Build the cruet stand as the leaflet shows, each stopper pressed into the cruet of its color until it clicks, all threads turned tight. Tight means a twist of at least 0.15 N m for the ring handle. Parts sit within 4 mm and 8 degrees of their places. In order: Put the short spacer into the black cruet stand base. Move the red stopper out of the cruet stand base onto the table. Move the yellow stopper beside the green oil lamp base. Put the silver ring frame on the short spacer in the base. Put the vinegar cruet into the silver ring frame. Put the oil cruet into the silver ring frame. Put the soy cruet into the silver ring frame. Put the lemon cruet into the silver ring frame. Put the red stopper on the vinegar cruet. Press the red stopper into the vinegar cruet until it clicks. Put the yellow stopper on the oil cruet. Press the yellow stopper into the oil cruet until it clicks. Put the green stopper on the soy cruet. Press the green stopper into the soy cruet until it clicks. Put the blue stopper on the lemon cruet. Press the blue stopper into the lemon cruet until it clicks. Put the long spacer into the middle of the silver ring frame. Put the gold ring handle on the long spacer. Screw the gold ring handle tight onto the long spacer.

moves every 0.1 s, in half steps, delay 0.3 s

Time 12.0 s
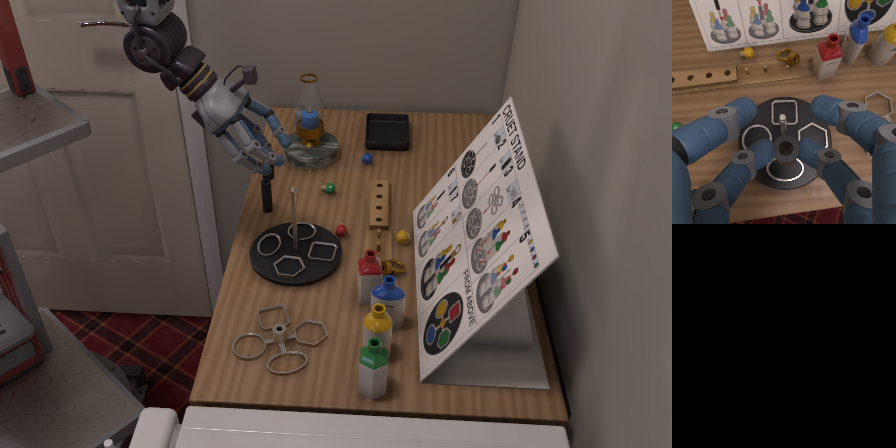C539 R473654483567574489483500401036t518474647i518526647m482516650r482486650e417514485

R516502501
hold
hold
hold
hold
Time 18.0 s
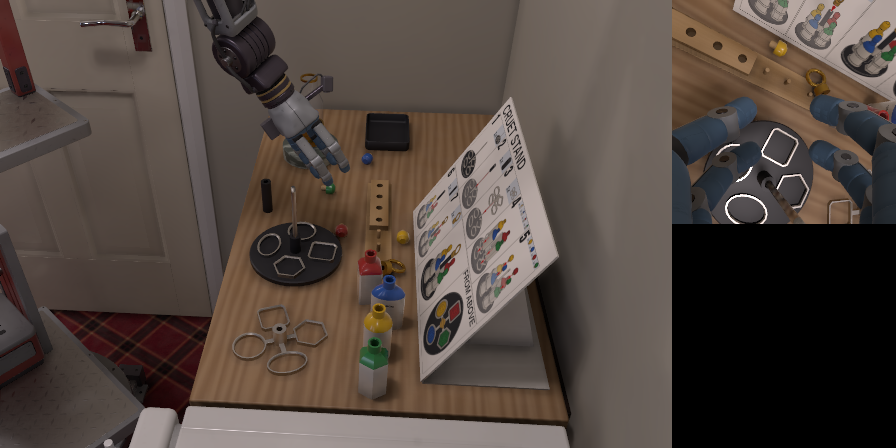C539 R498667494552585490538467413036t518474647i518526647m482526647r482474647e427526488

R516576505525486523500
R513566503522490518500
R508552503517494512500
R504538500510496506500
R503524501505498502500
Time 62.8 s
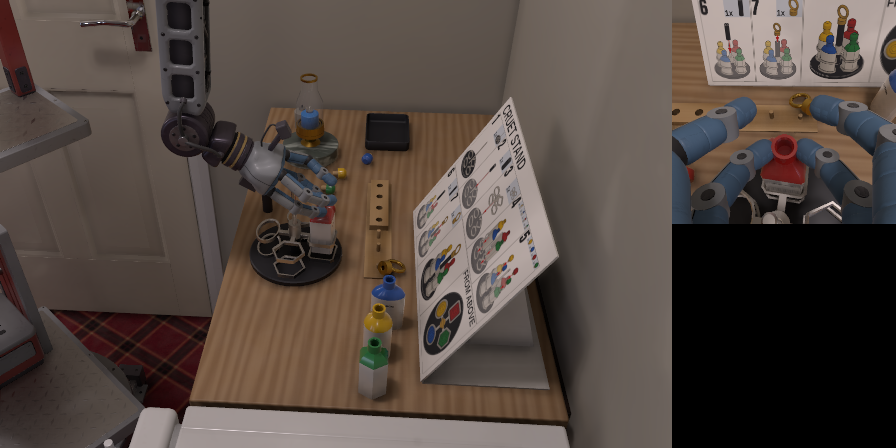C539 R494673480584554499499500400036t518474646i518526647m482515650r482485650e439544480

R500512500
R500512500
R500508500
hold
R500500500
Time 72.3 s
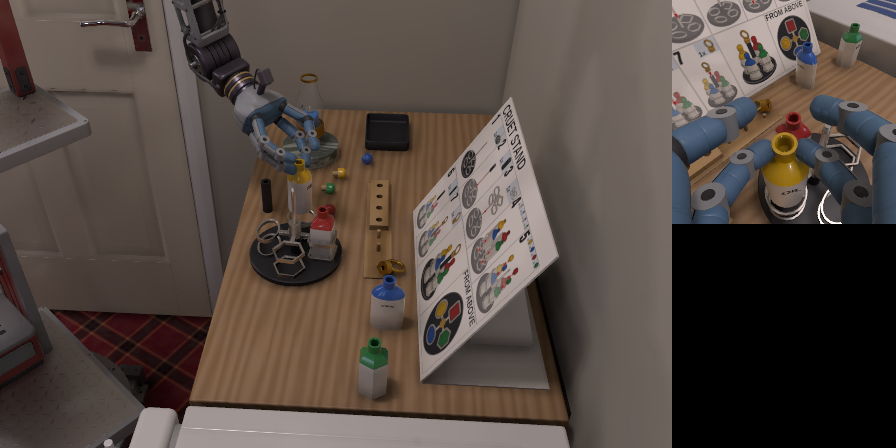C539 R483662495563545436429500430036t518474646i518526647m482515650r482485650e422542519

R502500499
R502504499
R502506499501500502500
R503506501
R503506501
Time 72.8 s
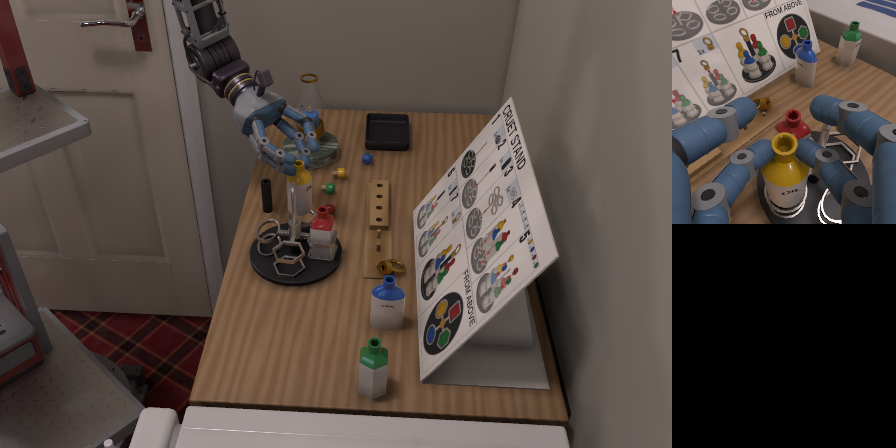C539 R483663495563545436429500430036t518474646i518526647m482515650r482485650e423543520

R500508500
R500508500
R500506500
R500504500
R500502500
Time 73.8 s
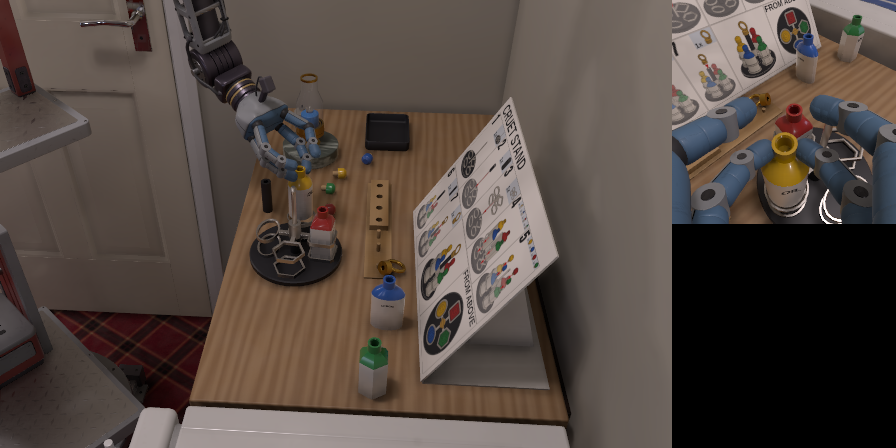C539 R483665495562545436429499430036t518474646i518526647m482515650r482485650e424545520

R498510501
R500510500
R500510500
R500512500
R498512501
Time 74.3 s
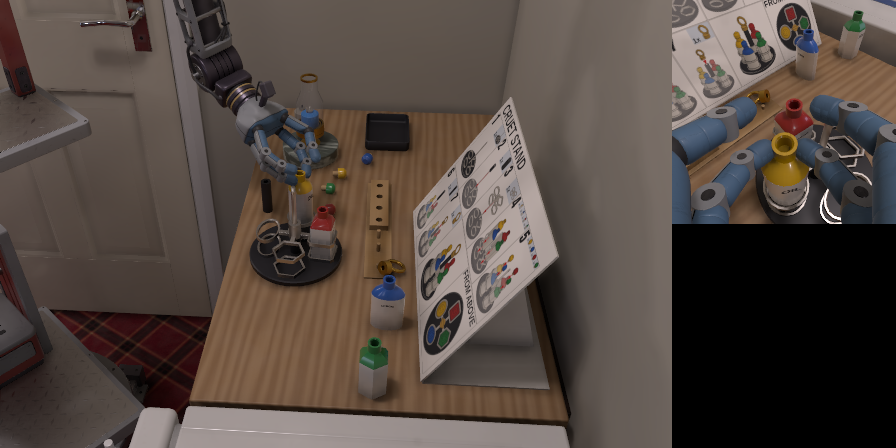C539 R483668495562545436429499430036t518474646i518526647m482515650r482485650e424547520

R500512500
R500512500
R500510500
R500510500
R500512500
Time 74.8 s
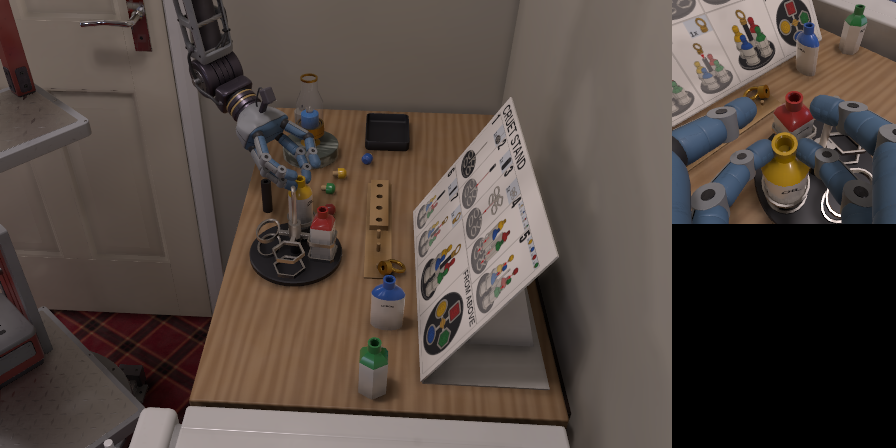C539 R483671495562545436429499430036t518474646i518526647m482515650r482485650e425550521

R500512500
R500512500
R500510500
R500510500
R500510500
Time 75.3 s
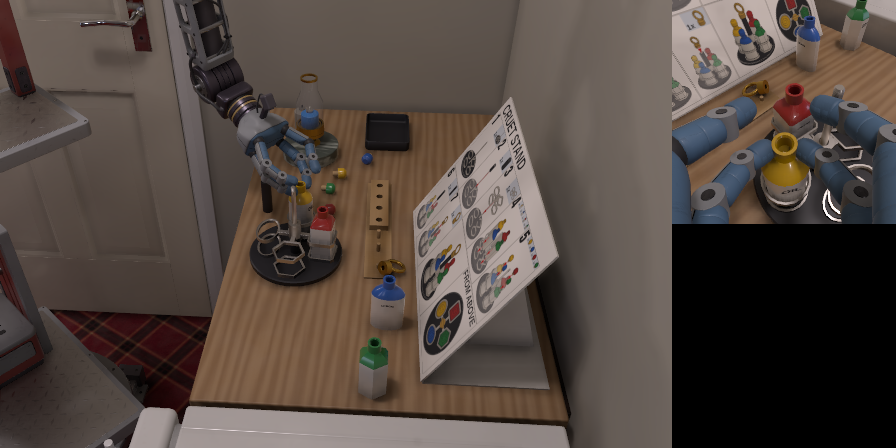C539 R483674495562545436429499430036t518474646i518526647m482515650r482485650e426553522

R500512500
R498512501
R498508501
R500500500
hold
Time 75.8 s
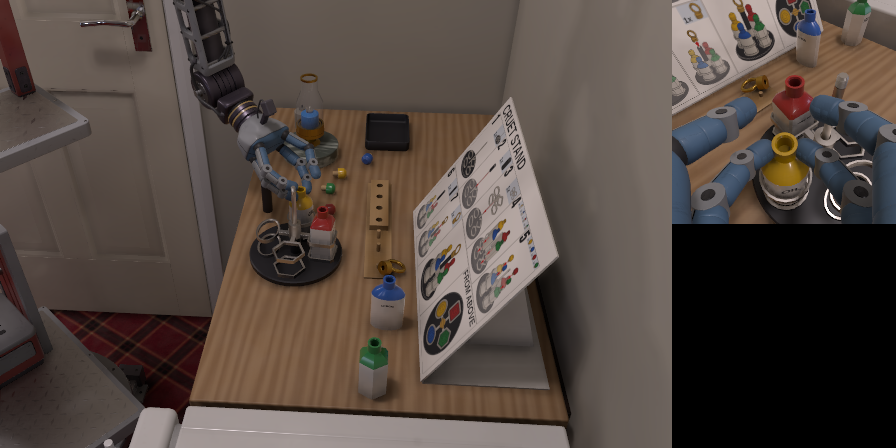C539 R483676495562545436429499430036t518474646i518526647m482515650r482485650e427555522

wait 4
Rm500487495r500513496
Rm500512500r500488500
Rm500515500r500485500
Rm500515500r500486499
Rm500508499r500492499
Rm500499498r500501498
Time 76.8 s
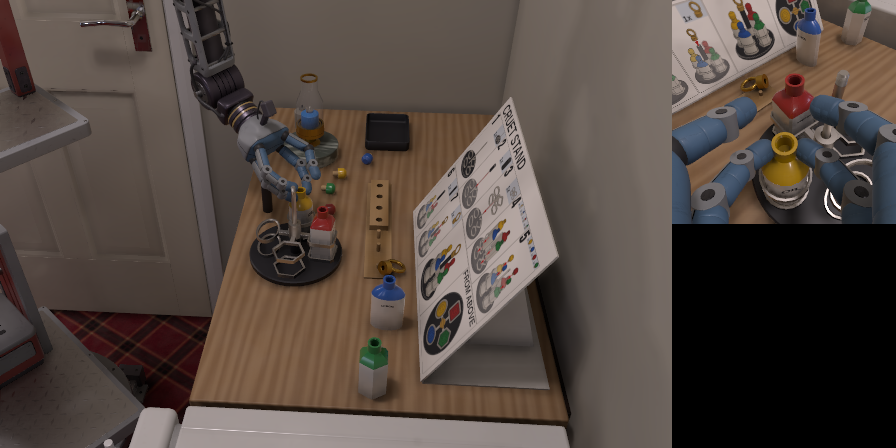C539 R483677495562545436429499430036t518474646i518526647m482516650r482484650e427556522

Rm500496497
Rm500496498r500503498
Rr500502499
Rm500499499r500501499
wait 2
R500490500m500502500r500498500
R499478498
R503454492500496500500r500499500
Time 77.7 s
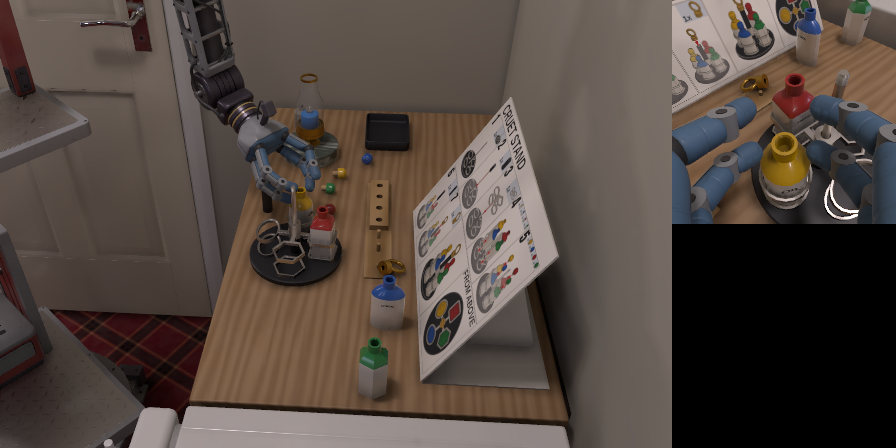C539 R483677495562545436429499430036t518474646i518526647m482524647r482475647e427556522

R505434484500492500500
R510410466500486500500
R514400448500482500500
R519402426499478498500
R522410411499476498500
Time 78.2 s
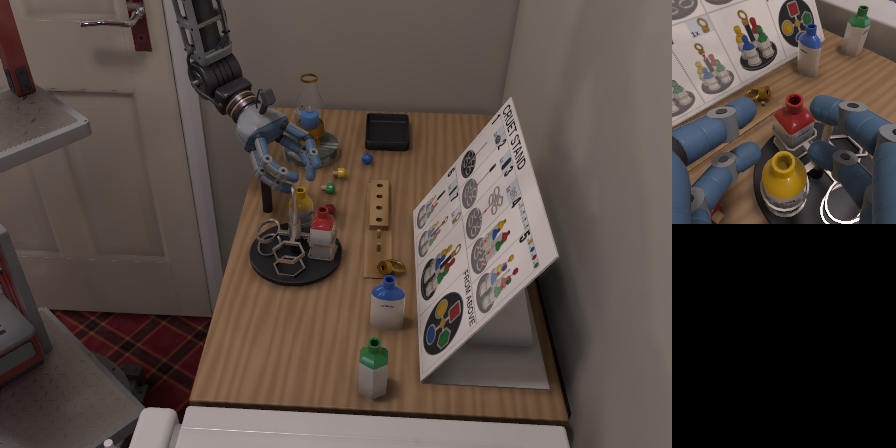C539 R483669493564545438431500428036t518474646i518526647m482526647r482474647e425548519

R524426396500474500500
R527438388500474500500
R529458380500474500500
R532470377499474498500
R533488374499474498500
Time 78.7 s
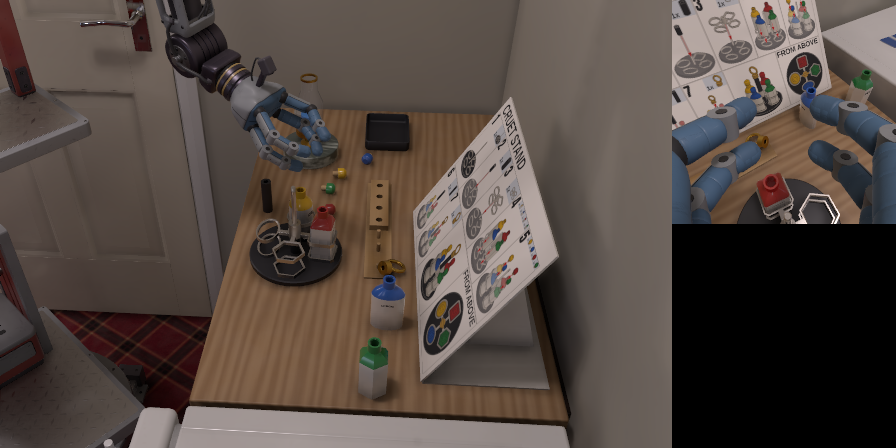C539 R489646475575545452446500416036t518474646i518526647m482526647r482474647e422525497

R533502374500474500500
R533518374500472500500
R532530377500472500500
R529550383500474500500
R526564391500474500500
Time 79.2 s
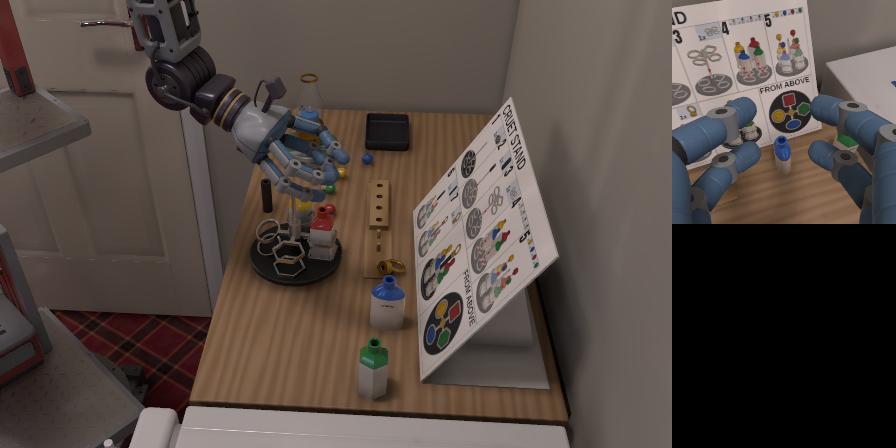C539 R497640444584545469466500406036t518474646i518526647m482526647r482474647e424519463

R524582405500474500500
R521590420500476500500
R519588444500480500500
R515576463500486500500
R513554482500492500500
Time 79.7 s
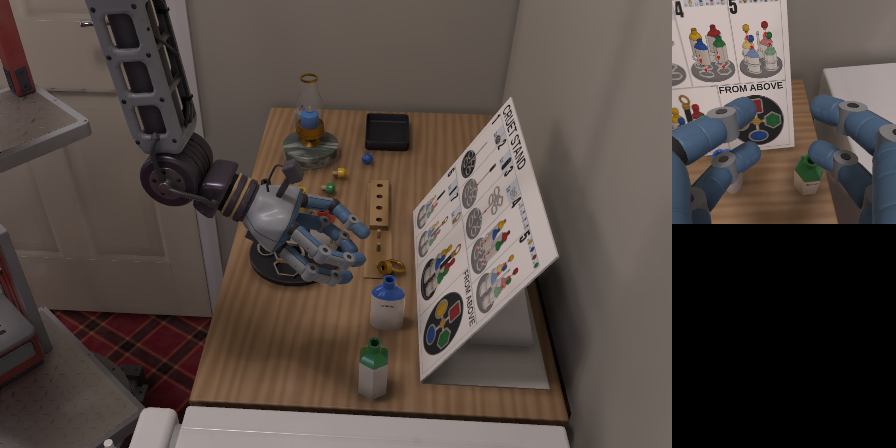C539 R505653416588545489488500401036t518474646i518526647m482526647r482474647e428532431

R510534493500496500500
R506514499
hold
R500500500
hold
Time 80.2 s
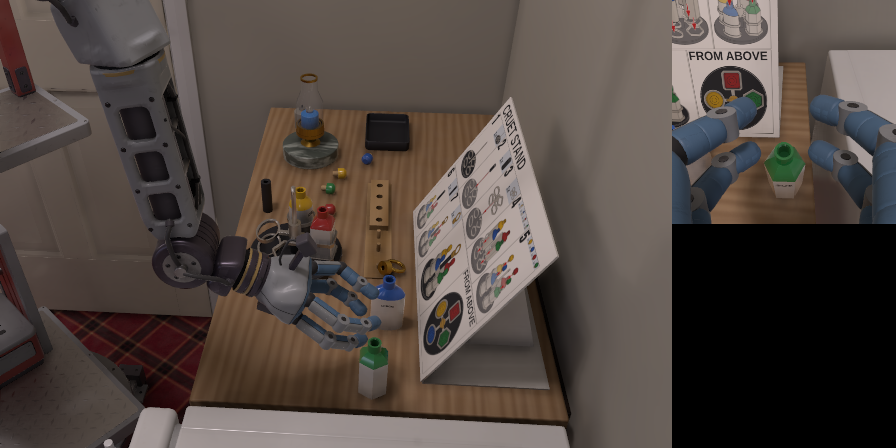C539 R509669408589545499499500400036t518474646i518526647m482526647r482474647e432549419

hold
R503506501
R507512501
R512522501
R513530500
R516538501
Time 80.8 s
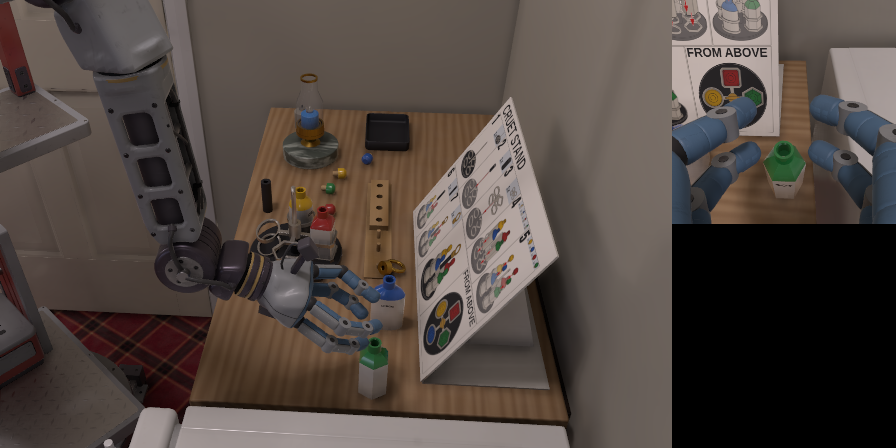C539 R509671408589545499499500400036t518474646i518526647m482526647r482474647e432550419

R516536501
R512528501
R507518501
R504508500
hold
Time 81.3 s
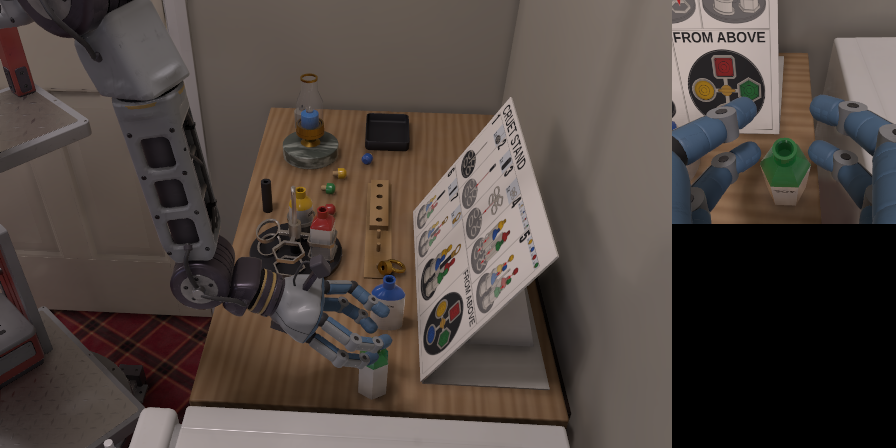C539 R513679408589545499499500400036t518474646i518526647m482526647r482474647e435558419

R500500500
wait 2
Rm500487501r500514501
hold
Rm500486500r500515500
Rm500490499r500510499
Rm500485496r500514496
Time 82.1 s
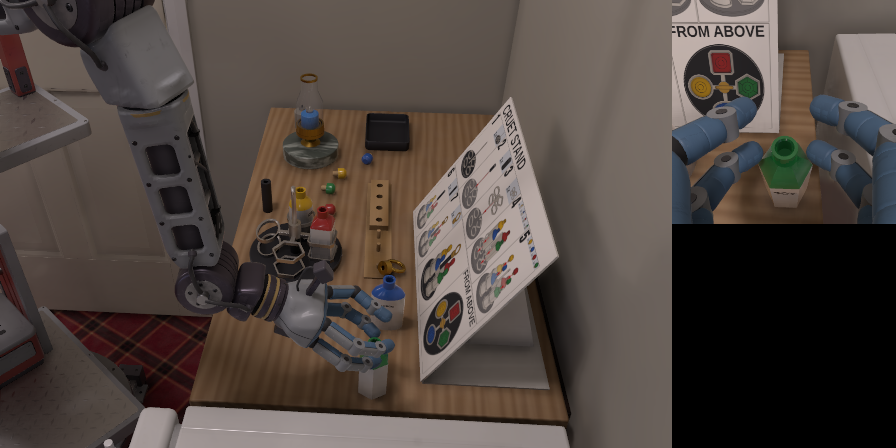C539 R514681408589545499499500400036t518474646i518526647m482521648r482479648e436560419

Rm500482495
Rr500514495
hold
Rr500515495
hold
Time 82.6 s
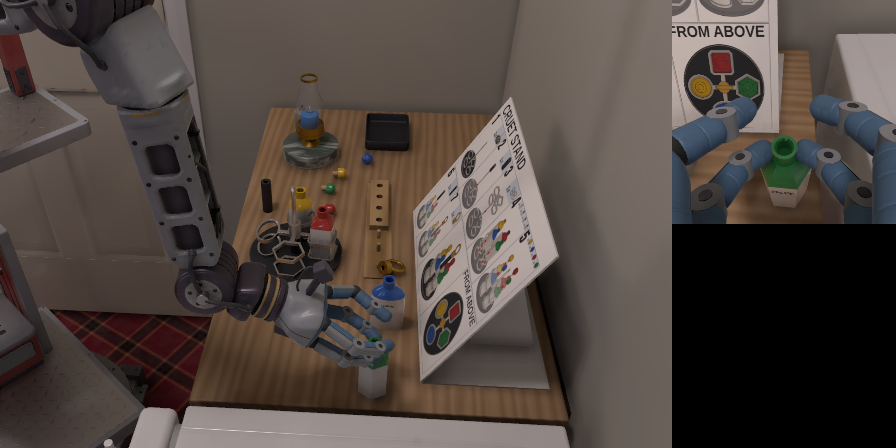C539 R514680408589545499499500400036t518474646i518526647m482515649r482484649e436560419

hold
R500492500
R499482503
R493466513502496499500
R485456528500492500500
R473448549500488500500
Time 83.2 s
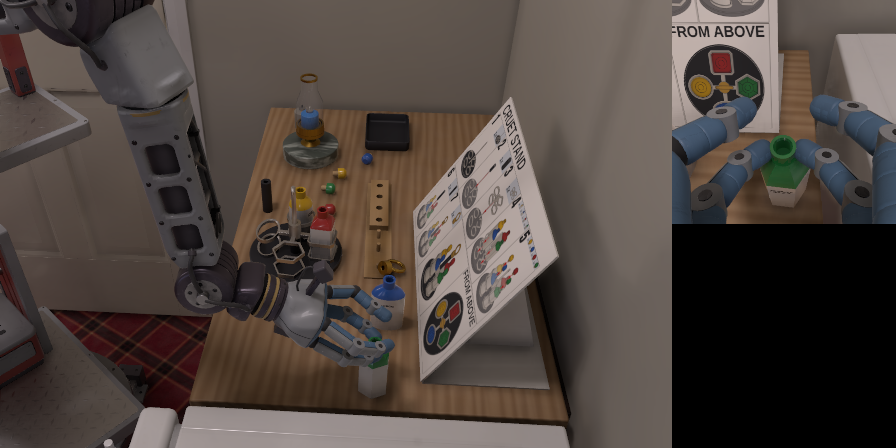C539 R514680408589546499499500400036t518474646i518526647m482514649r482484650e436560419

R463450570500484500500
R450458588500480500500
R444466598499478498500
R441474606500476500500
R440478608500476500500
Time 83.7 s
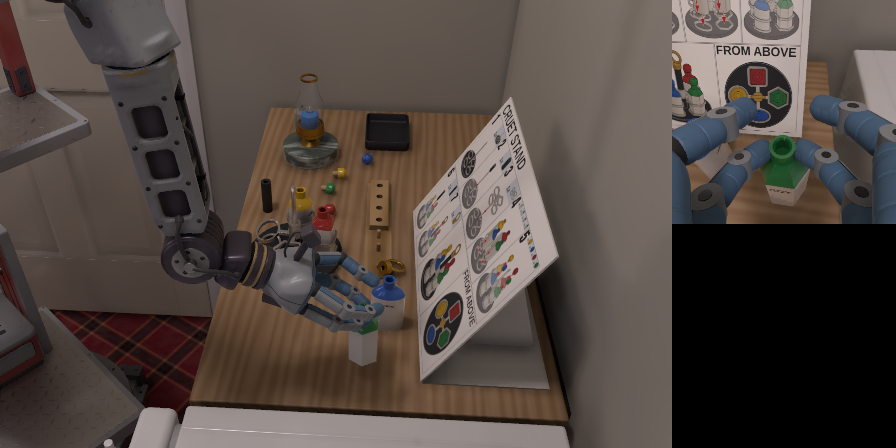C539 R509670417589545506507500400036t518474646i518526647m482513649r482483650e433548422

R438482609502476499500
R440484608502476499500
R441488606500476500500
R443492600500478500500
R453498584500482500500
